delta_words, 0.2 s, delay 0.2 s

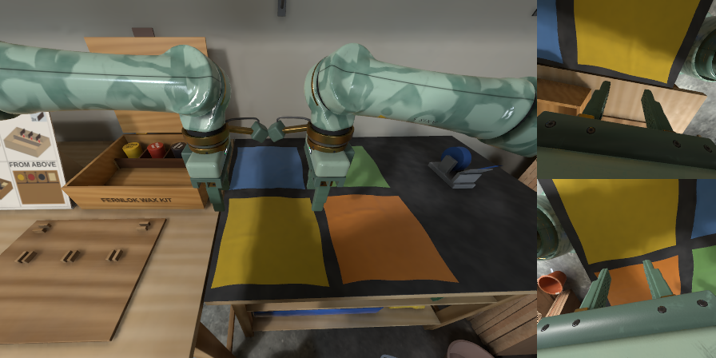R 95 284 270, 0 100 0, 0 0 100, 50. L -96 285 269, 0 100 0, 0 0 -100, 48. Base. Head 0 42. Camera 438, 0 67 74, 100 0 0

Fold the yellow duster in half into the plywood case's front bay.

R right 4 down 27 away 1 ccw 1 L right 2 down 27 B500500500
